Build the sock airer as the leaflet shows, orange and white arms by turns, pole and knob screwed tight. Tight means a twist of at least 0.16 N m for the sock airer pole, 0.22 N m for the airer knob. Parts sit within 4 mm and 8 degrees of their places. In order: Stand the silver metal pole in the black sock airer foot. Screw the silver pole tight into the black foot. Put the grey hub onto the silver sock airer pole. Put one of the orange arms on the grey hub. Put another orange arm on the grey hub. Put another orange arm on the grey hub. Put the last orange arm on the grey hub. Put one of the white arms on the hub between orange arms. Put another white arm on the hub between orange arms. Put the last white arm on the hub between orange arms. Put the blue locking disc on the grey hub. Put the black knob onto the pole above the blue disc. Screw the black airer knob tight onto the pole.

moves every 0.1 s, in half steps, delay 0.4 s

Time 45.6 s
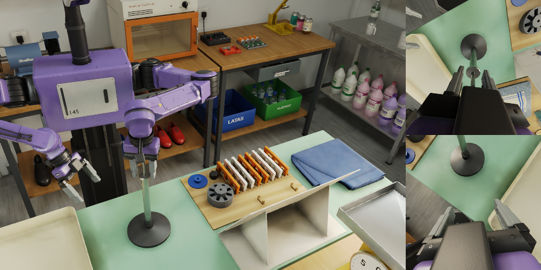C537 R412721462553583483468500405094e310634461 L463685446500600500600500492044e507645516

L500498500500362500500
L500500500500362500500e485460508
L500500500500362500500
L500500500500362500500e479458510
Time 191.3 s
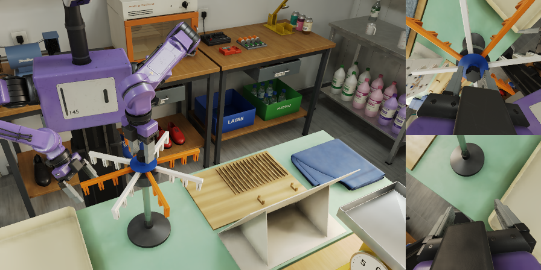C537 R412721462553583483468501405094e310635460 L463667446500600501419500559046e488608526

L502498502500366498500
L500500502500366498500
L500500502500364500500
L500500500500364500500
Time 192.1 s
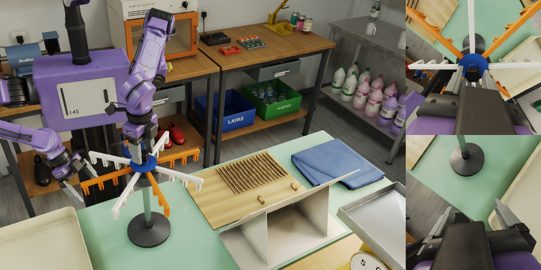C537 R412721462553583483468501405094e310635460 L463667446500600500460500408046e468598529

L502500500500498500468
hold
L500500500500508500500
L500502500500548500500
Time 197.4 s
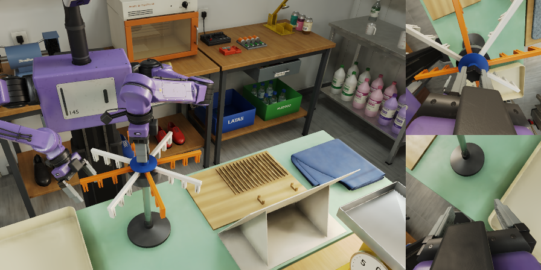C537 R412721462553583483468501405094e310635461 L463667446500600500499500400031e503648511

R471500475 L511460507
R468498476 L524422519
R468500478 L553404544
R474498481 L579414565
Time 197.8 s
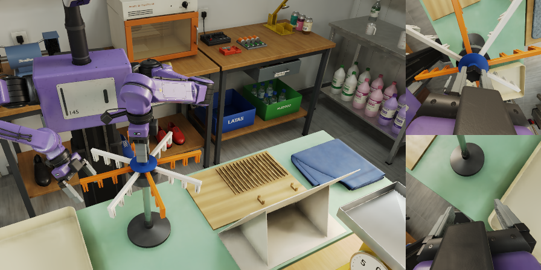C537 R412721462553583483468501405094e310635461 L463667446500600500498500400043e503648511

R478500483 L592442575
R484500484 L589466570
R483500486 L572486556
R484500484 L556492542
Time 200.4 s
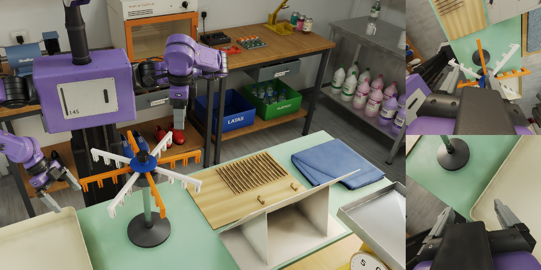C537 R398721451553583483468501405094e295637470 L489648466500600500497500400060e516634534

done
